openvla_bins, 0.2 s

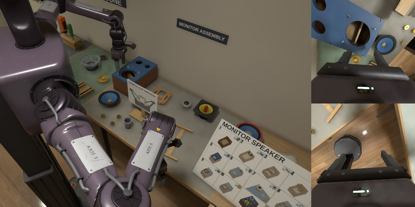R -8 259 849, -2 70 71, 45 64 -62, 110. L -207 -226 1319, -3 70 71, -32 67 -67, 68. Base. Camera 979, 2 -70 -71

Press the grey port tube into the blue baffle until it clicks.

128 128 128 128 128 128 255 123 142 115 128 128 128 157 128 128 128
